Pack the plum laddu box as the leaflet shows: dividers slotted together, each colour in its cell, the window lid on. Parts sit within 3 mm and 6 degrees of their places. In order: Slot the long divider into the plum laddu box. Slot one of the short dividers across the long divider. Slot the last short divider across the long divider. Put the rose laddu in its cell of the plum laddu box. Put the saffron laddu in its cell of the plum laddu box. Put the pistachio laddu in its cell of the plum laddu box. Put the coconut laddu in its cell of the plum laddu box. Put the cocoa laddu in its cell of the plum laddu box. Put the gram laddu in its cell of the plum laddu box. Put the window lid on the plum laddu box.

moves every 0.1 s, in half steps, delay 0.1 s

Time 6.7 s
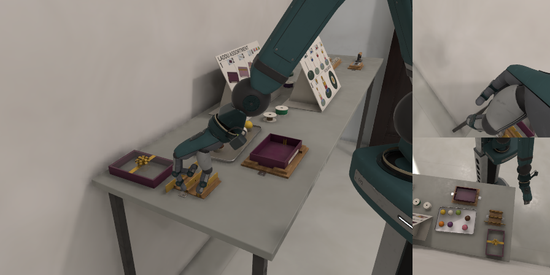C526 R488603398494599491403496526011t515529625i515565626m506544575e573482392

R472528615501526503500
R476530617501524503500
R481530616499524502500
R486530618499524502500
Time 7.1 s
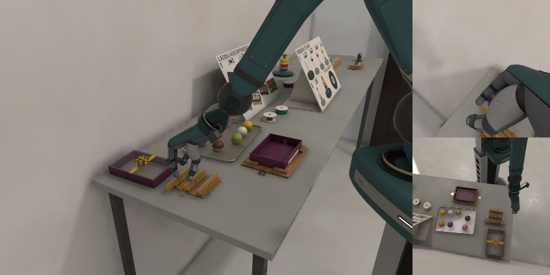C526 R483608418491599491409496541011t515529625i515565626m506544575e564487401

R489530615499524502500
R491532611501522503500
R492532603501520503500
R494532578501514503500
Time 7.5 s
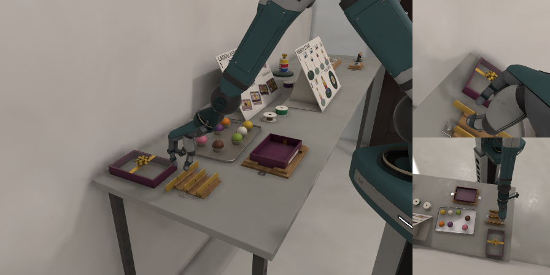C526 R479615440489599492418496556011t515529625i515565626m506544575e557494411

R497528550502508501500
R500518523502504501500
hold
hold
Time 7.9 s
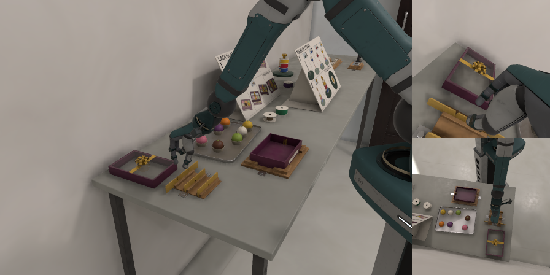C526 R478621454488599493423495563011t515529625i515565626m506544575e553499417

R501500503
R501502503
R501514504
R501528509
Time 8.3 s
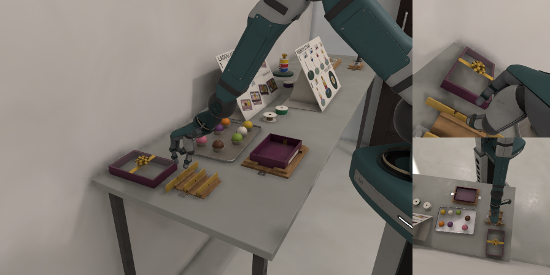C526 R478622455487599493423495564011t515529625i515565626m506544575e553499418

R500536511
R501536509
R502532505500500500500
R502526501
